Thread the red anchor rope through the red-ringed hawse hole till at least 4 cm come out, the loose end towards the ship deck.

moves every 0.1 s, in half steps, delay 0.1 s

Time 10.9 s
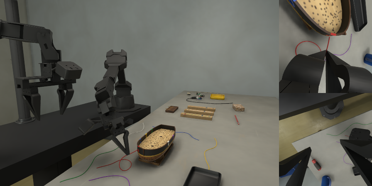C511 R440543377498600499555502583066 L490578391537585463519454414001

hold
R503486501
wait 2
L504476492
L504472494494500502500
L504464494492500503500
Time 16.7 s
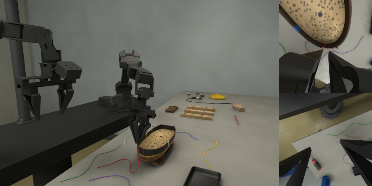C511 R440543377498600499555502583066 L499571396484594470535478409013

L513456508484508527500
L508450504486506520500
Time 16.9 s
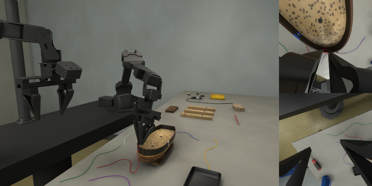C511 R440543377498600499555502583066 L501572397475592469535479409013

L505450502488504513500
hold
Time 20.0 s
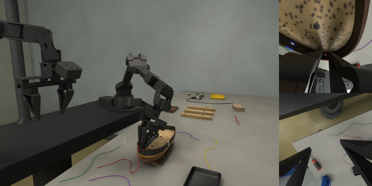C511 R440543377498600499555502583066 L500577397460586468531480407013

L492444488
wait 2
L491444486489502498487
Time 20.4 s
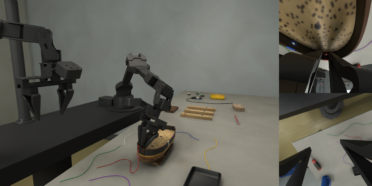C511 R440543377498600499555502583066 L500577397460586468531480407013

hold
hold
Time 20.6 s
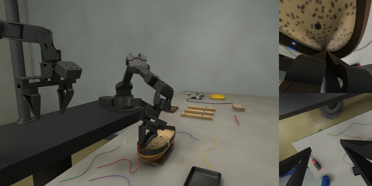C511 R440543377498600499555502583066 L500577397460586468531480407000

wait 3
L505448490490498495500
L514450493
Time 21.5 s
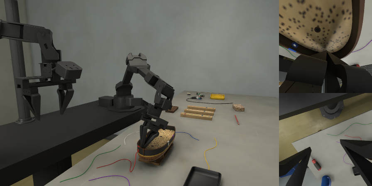C511 R440543377498600499555502583066 L503577398462587467533480408000

L528448501492494494500
L521450499492496494500
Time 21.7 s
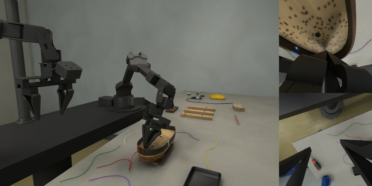C511 R440543377498600499555502583066 L505576398463587467534479408000

hold
hold
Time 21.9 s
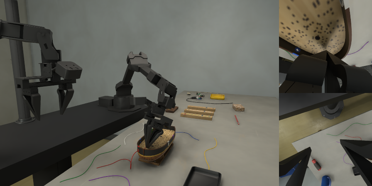C511 R440543377498600499555502583066 L506576399464587467534479408000

L506450492
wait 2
L511452494492496494500
L518452498490494491500
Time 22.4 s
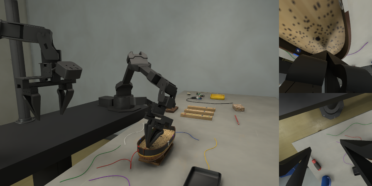C511 R440543377498600499555502583066 L506576399464587467534479408000

L527452505491490486500
L535452509492486484500
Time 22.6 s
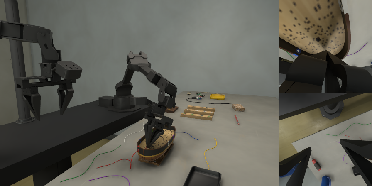C511 R440543377498600499555502583066 L507576400466588467535479409000

L541452515494484483500
L544454516495484480500
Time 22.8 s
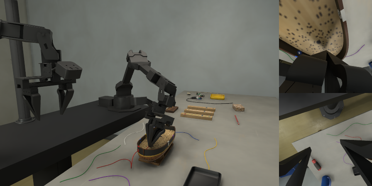C511 R440543377498600499555502583066 L509576401471589466538478410000

L543456519495486480500
L540456516496486482500
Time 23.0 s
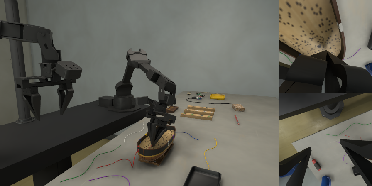C511 R440543377498600499555502583066 L512576403476591466540477411000

L532458512495490485500
L523458505494492489500
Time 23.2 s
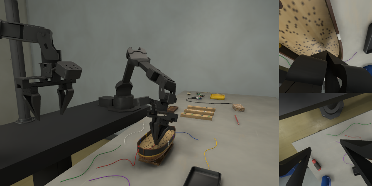C511 R440543377498600499555502583066 L515576405481592466542477412000

hold
L509456497
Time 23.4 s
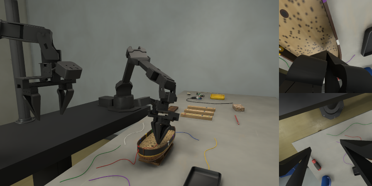C511 R440543377498600499555502583066 L516576406483593467543476413000

hold
hold
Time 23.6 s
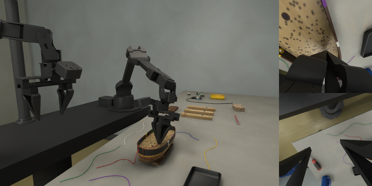C511 R440543377498600499555502583066 L517577406483593467544477413000

L507454491490498495516
hold
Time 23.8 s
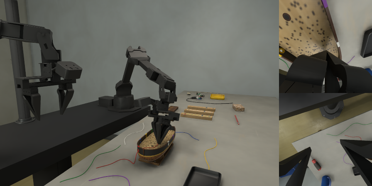C511 R440543377498600499555502584066 L517577406484593467544477413004

hold
hold
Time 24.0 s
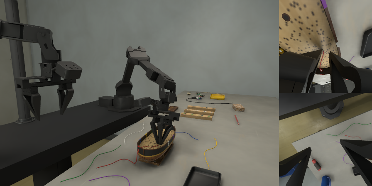C511 R440543377498600499555502584066 L517577406484593466544476413016

L504452494
L504442501493500498500
L503426508495500498506
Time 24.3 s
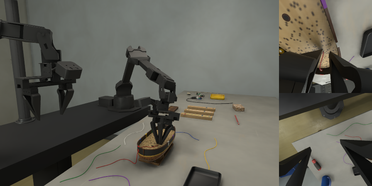C511 R440543377498600499555502584066 L517576406484593466544476413016

L503406520497500497500
L502386529498500494506
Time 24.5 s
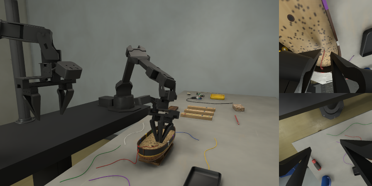C511 R440543377498600499555502584066 L517573408484593467543477413022

L496374537501500491500
L491370541502502489506
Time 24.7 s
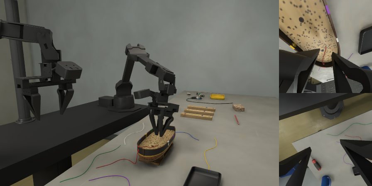C511 R440543377498600499555502583066 L517566411485594469543478412028

L483374547506502487500
L476380551509504488506
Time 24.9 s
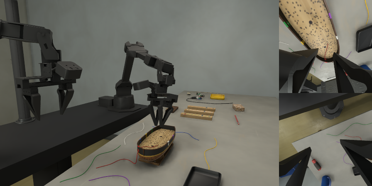C511 R440543377498600499555502584066 L516559414487595472542480412034

L473390550509504488500
L476402547509502490500
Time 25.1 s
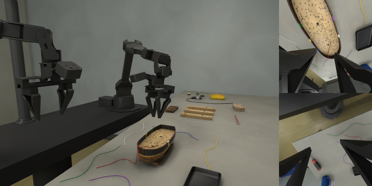C511 R440543377498600499555502584066 L514553418489597476541483410040

L483420536506502492500
L490436525502500493500
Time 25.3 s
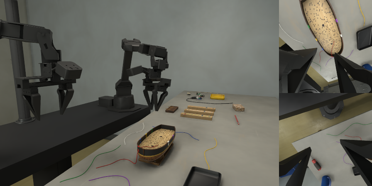C511 R440543377498600499555502584066 L512549422491598481540486410040

L496448512
hold
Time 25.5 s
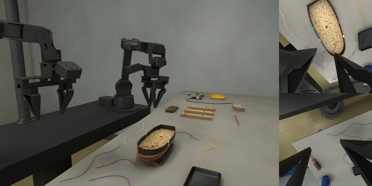C511 R440543377498600499555502584066 L512547423492598483540487409040

hold
L498462501
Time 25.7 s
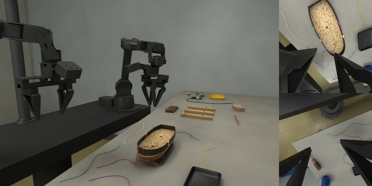C511 R440543377498600499555502584066 L512547423492598482540487409040

hold
hold
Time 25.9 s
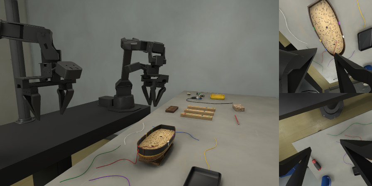C511 R440543377498600499555502584066 L512547423492598482540487409040

hold
hold
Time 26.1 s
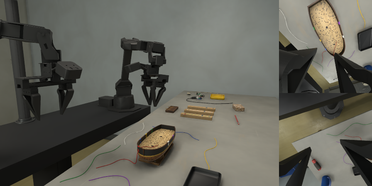C511 R440543377498600499555502584066 L512547423492598482540487409040

hold
hold
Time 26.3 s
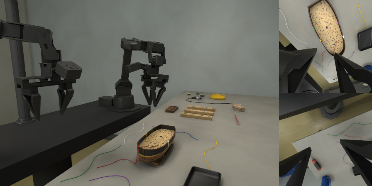C511 R440543377498600499555502584066 L512547423492598482540487409040

hold
hold
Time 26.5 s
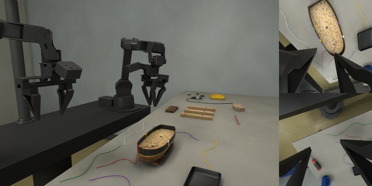C511 R440543377498600499555502584066 L512547423492598482540487409040

done
